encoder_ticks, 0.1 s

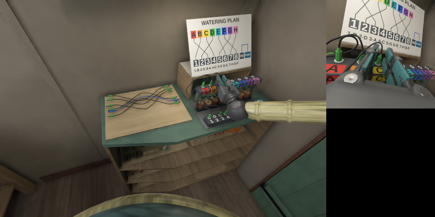R joints 107 48 52 119 -20 58 122, 852 -158 1073, 97 23 -1, 23 -97 1, 21. Torso joints 668. Base. Camera 133 15 1520, 70 14 -70, 20 -98 0
3264,2596,2638,3400,1821,2711,3431,21,668,0,0,2048

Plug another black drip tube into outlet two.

3329,2596,2600,3467,1926,2751,3333,21,668,0,0,2048
